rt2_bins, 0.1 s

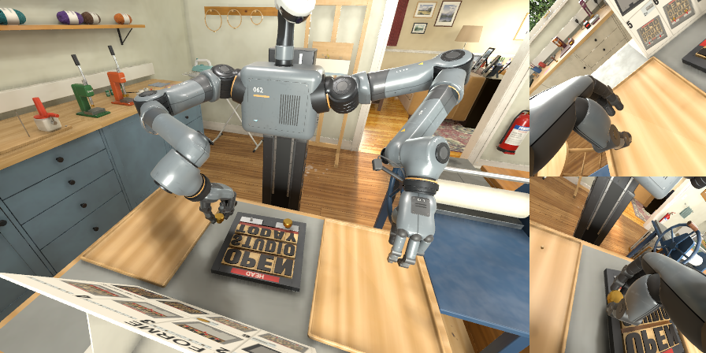R 510 -56 83, 0 0 -100, -90 44 -1, 18, tips 17 28 123, 25 63 125, 6 63 124, -14 43 56. L 514 387 114, 0 0 -100, -100 1 0, 39, tips 16 -18 124, 26 -74 125, 6 -75 125, -13 -40 66. Base. Camera 945 201 538, -80 -23 -55, -29 96 2

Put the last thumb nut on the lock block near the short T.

0 115 141 128 128 127 149 246 128 128 128 128 128 128 128 128 128 128 128 128 128 128 128 128 128 128 151 128 128 128 128 128 128 128 128 128 128 128 128 128 128 128
